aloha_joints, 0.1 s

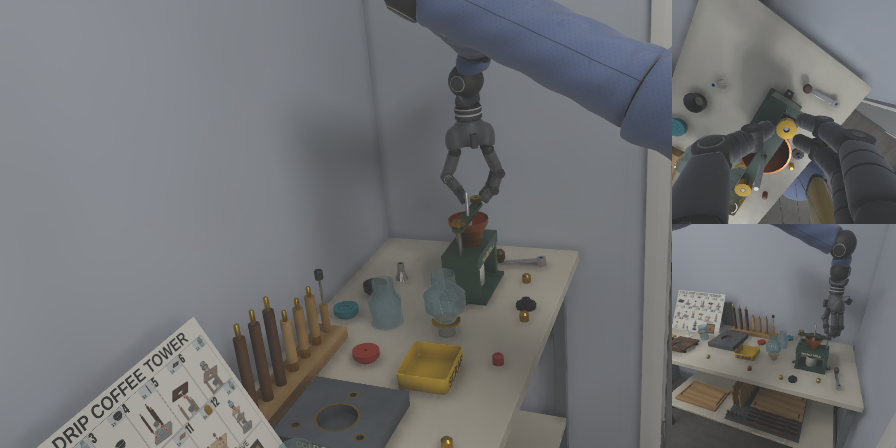R joints 120 33 101 90 62 25 -43, 373 -969 990, -1 1 -100, -99 -12 1, 26, tips 0 -24 177, 15 25 178, -15 23 177. Torso joints 685. Base. Camera 506 687 1620, 11 -92 -37, -99 -6 -13
[2.092, 0.570, 1.756, 1.567, 1.085, 0.437, -0.753, 0.17, 0.000, -0.024, 0.177, 0.015, 0.025, 0.178, -0.015, 0.023, 0.177, 0.685, 0.000, 0.000, 0.000]

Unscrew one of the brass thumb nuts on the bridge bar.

[2.164, 0.578, 1.801, 1.581, 0.976, 0.486, -0.337, 0.18, 0.000, -0.026, 0.177, 0.015, 0.024, 0.178, -0.015, 0.024, 0.178, 0.685, 0.000, 0.000, 0.000]
